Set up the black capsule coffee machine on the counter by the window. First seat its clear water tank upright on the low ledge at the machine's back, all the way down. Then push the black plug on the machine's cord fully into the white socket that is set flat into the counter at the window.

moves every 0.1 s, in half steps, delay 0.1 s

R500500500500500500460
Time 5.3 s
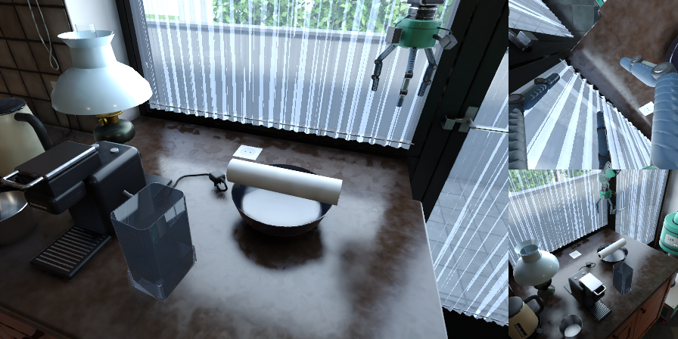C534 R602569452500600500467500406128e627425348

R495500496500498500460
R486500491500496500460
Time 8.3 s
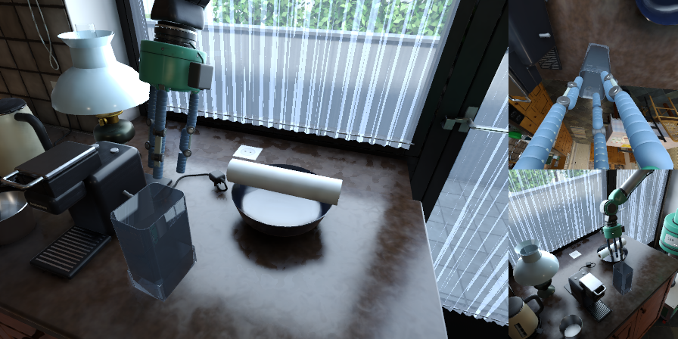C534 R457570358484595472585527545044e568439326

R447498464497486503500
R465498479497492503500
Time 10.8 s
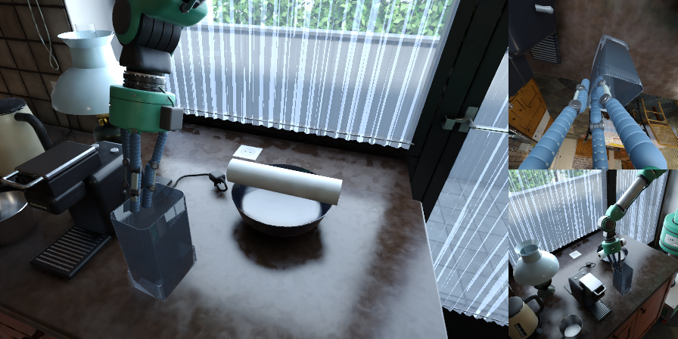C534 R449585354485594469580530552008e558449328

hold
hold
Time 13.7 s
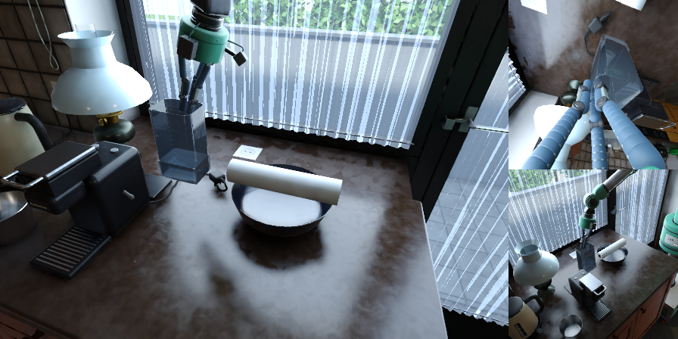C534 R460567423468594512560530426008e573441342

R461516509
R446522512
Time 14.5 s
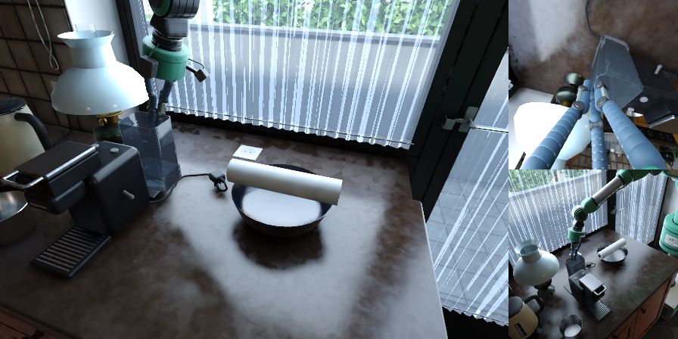C534 R435579429468594511560529426008e555461351

R470502509
R469502506
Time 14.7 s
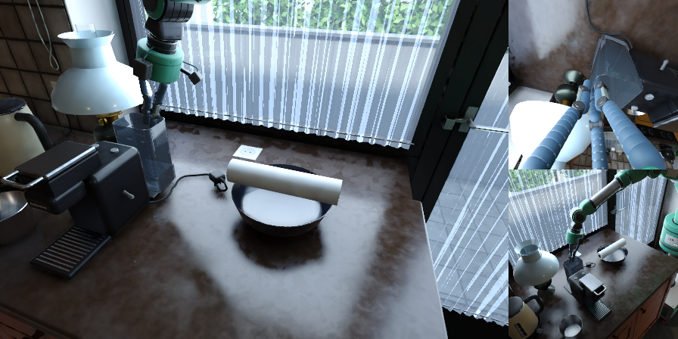C534 R432579430468594511560530425008e552464352

R475502505
R482502503
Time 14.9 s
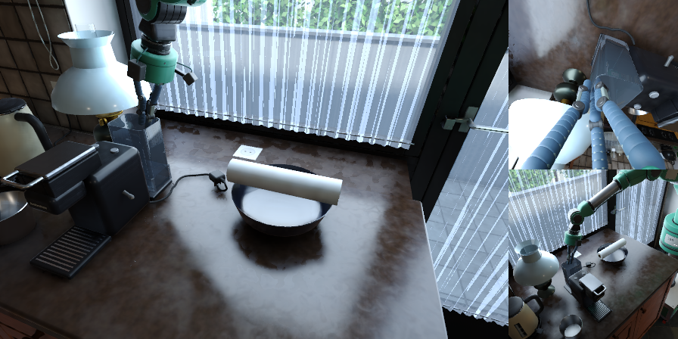C534 R429581431468594511560530425008e550467352

R492502501
R498508499
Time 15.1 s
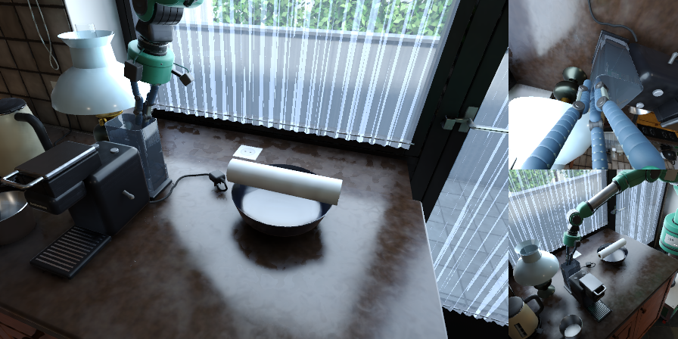C534 R428581431467594512560530426008e550468353

hold
hold
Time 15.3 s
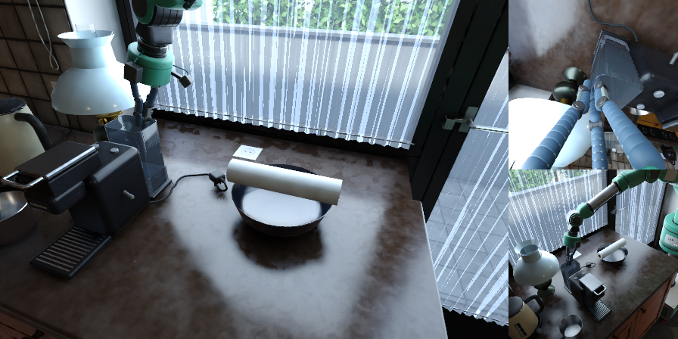C534 R427582431467594511560530426008e549468353

R501502498500500500526
hold
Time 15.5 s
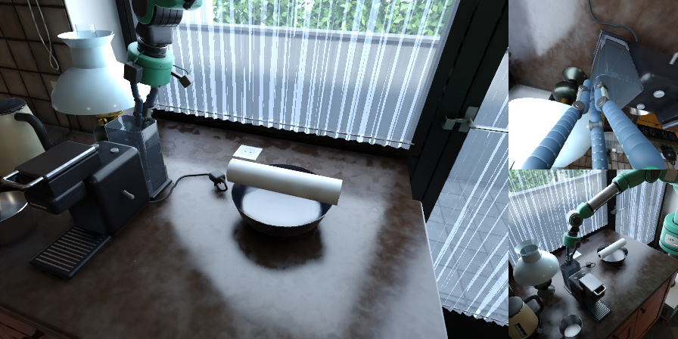C534 R427582431468594512560530426008e549468353

hold
hold
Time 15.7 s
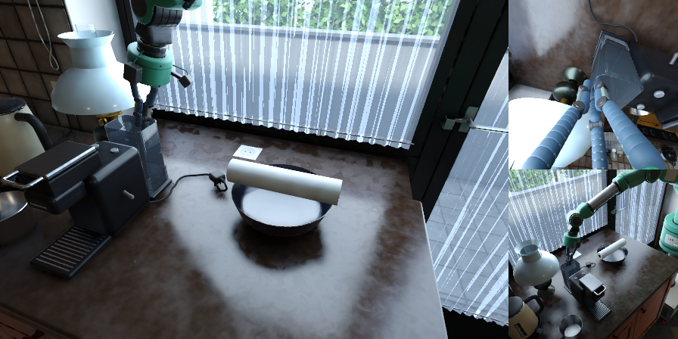C534 R427582431468594512560530426010e549468353

hold
hold
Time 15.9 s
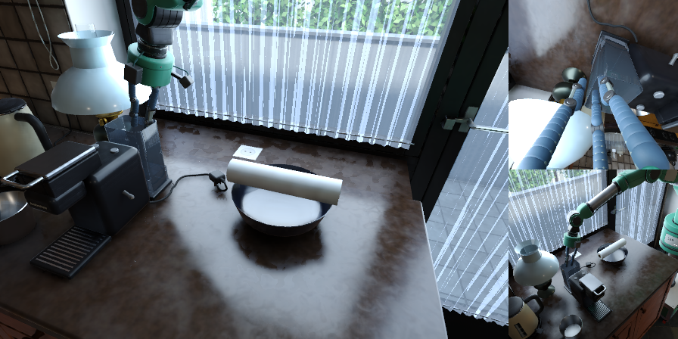C534 R428582431467594512560530426034e549468353

hold
R500500500
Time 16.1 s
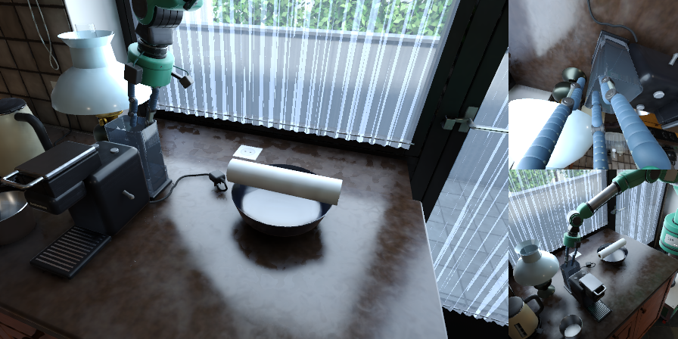C534 R428582431467594512560530426034e549468353

hold
hold
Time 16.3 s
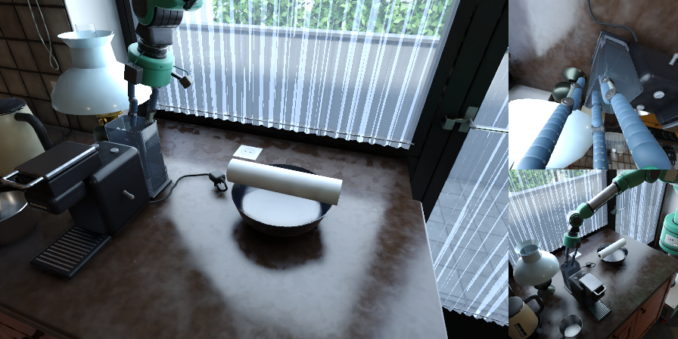C534 R428582431467594511560530426034e549469353

hold
R503488500
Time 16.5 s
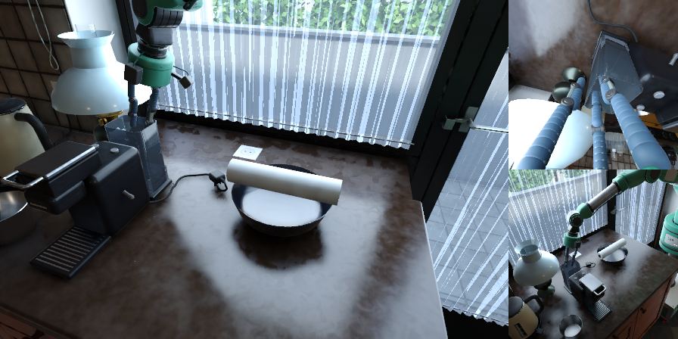C534 R428582431467594511560530426034e549469353

R510476498
R518452494
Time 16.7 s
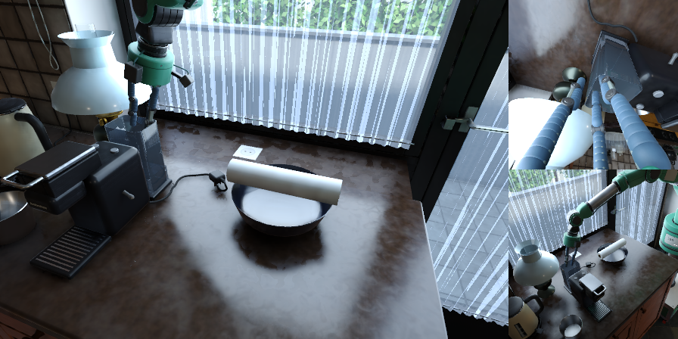C534 R428580431467594512560530426034e550467352

R529440493498498499500
R558440493498486496500
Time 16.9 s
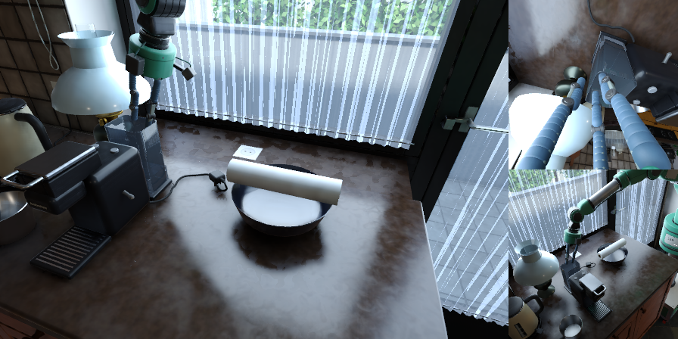C534 R431573430467594511560530426034e553462351

R592462493496472489536
R606502497496454483500
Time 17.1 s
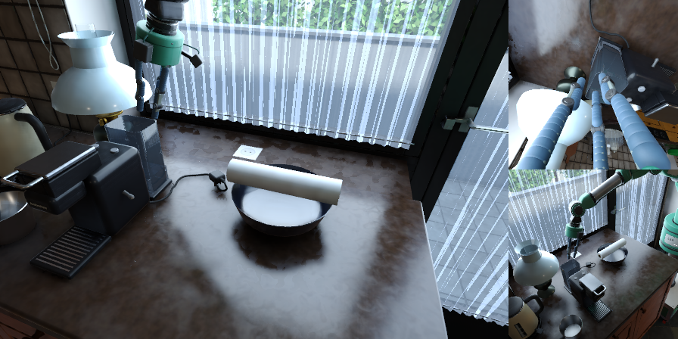C534 R441569429469595507568527432034e559456350

R605544499495440478500
R588586497498430475500
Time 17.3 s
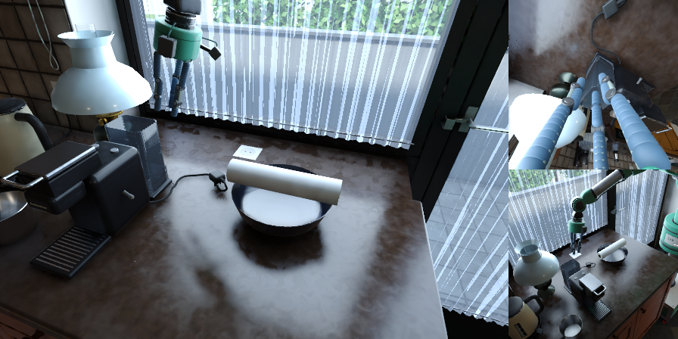C534 R452573429476597500583521449034e562455353

R569604498500426474500
R558614499503428474500
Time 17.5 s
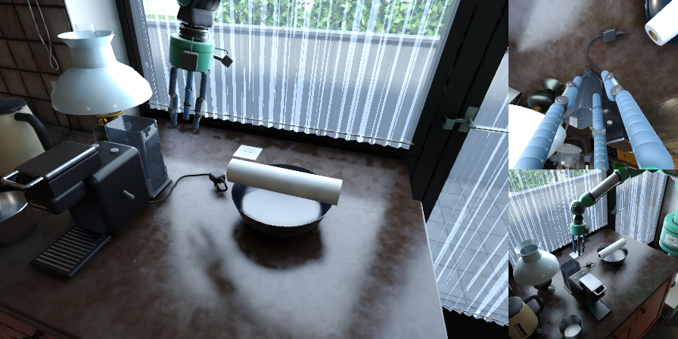C534 R460584428485599495596513474071e560460356

R553608502505436475500
R547590500507450482500
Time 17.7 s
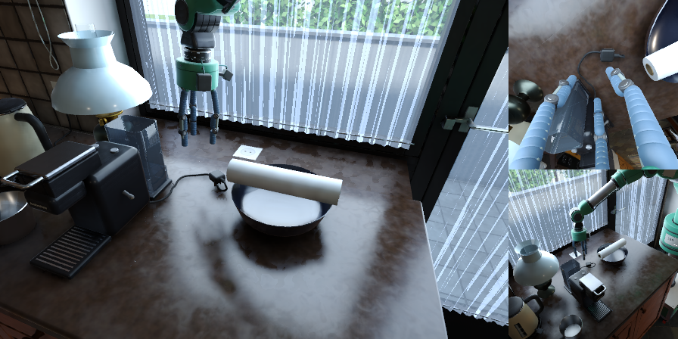C534 R466596429496600494600504499070e557466359

R538572501506464489500
R528550500504480493500
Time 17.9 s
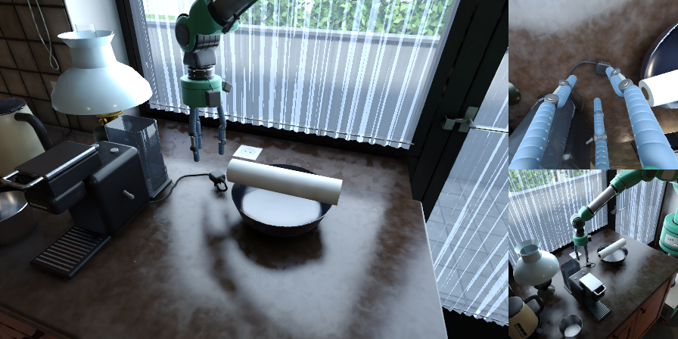C534 R470604428501600496599500514070e556469359

R516530500503490497500
R506512499
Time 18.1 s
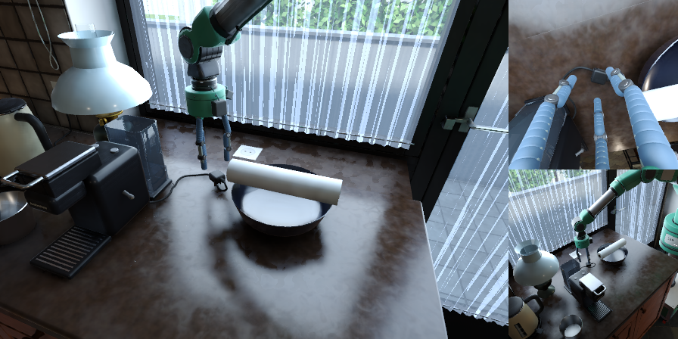C534 R472608428502600496598498518070e555471360

hold
hold
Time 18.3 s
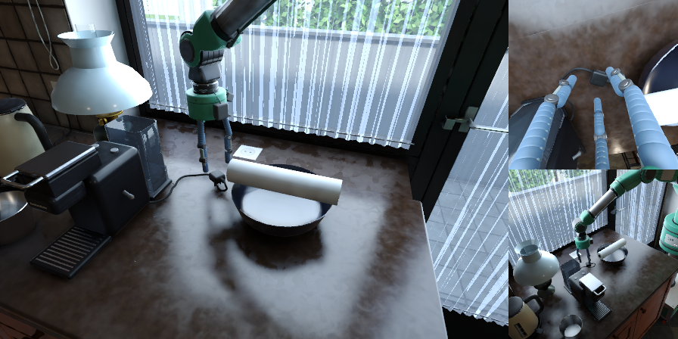C534 R472608428502600497598499518070e555471360

hold
R500510500
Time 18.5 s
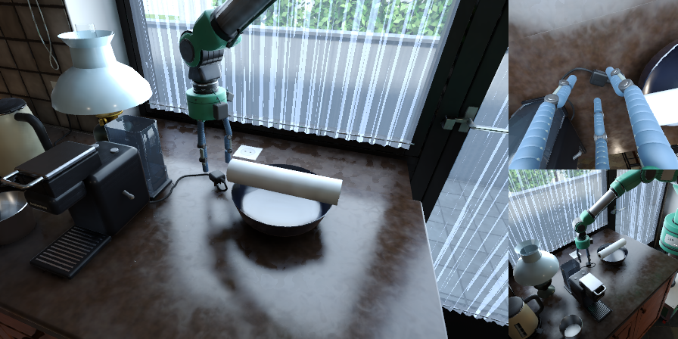C534 R472608428502600497598498518070e555471360

R500522500
R501538498503500500500
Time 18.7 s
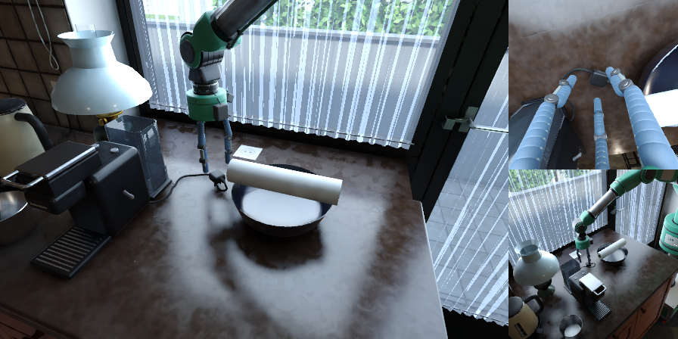C534 R472611428502600497598498518070e555472360

R501542498
R501538496502500501500
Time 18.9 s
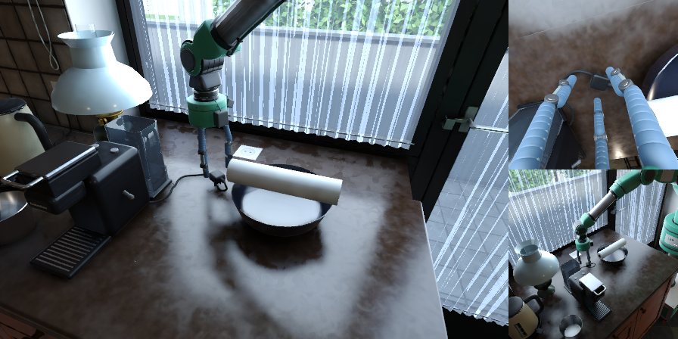C534 R472615428502600498598498518070e554474360

R501528498500500503460
R501514498
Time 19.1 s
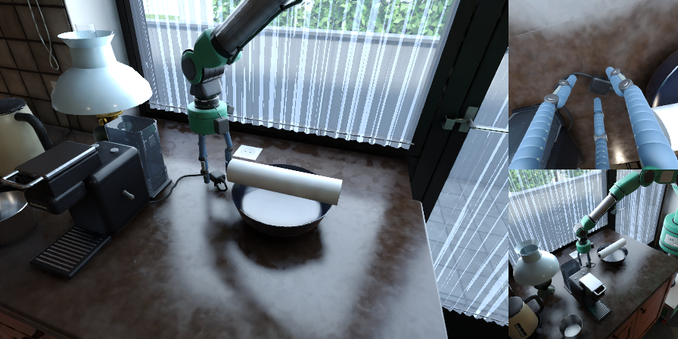C534 R472619428502600498598499518070e554475361

R500504500
hold
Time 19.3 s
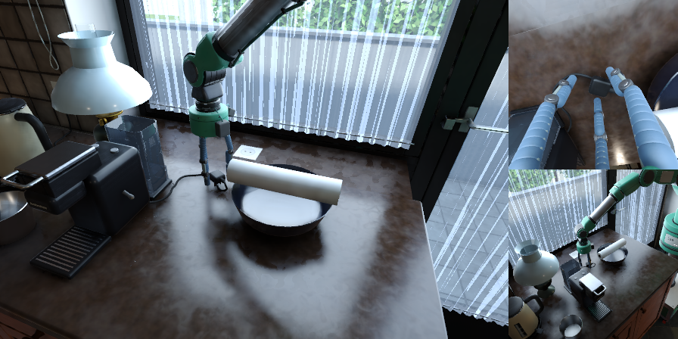C534 R472620428501600498598499518062e554476361

hold
hold
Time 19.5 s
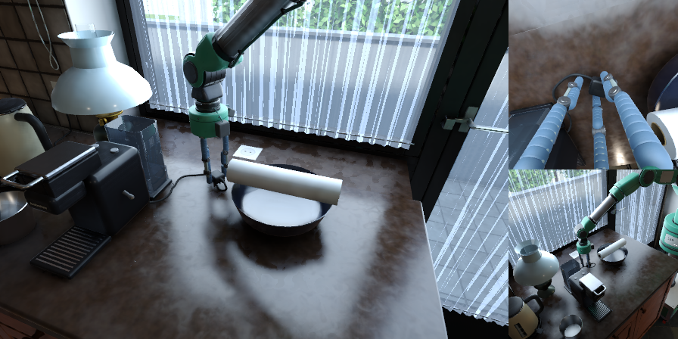C534 R472619428501600498598499518042e554476361

hold
hold
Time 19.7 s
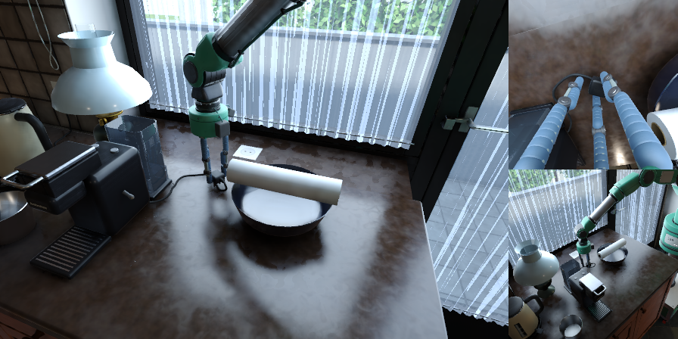C534 R472619428501600498598499518041e554476361

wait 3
R500498500
hold
hold
R500488500500504500500
R502474501500508500500
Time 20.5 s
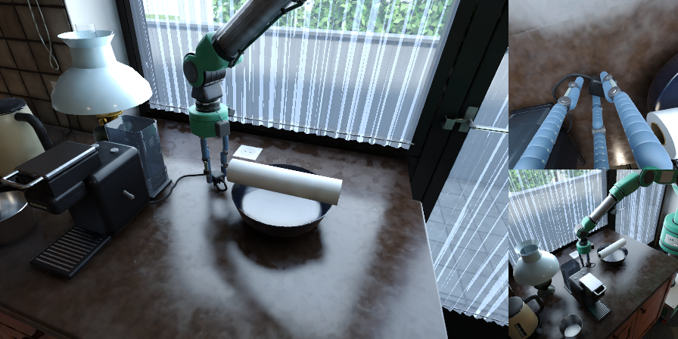C534 R472619428501600498598499518041e554475361

R507458514500516500500
R517450532500528500500
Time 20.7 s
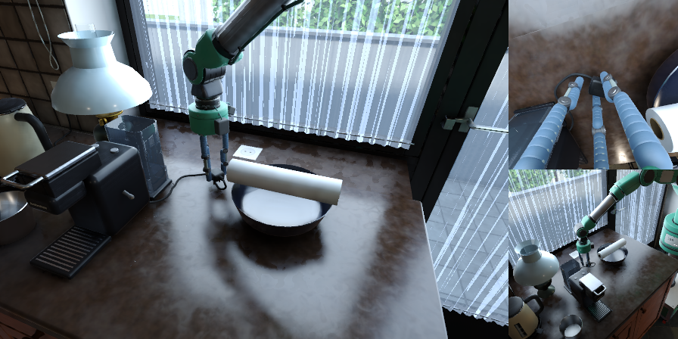C534 R473616429501600498599499514041e555473360

R533462564500546500500
R545480589501560498500
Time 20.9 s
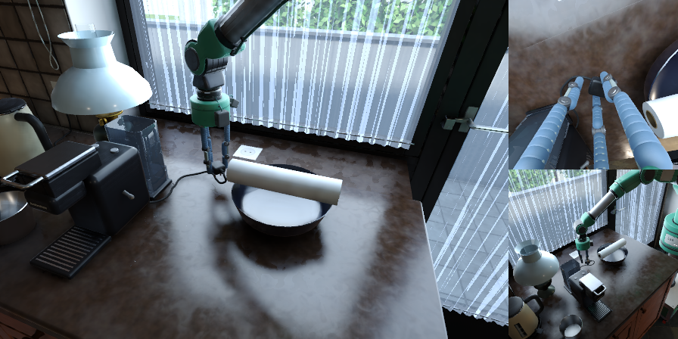C534 R475610433500600498600500500041e558471363

R551496605501570498500
R551498607503574500500
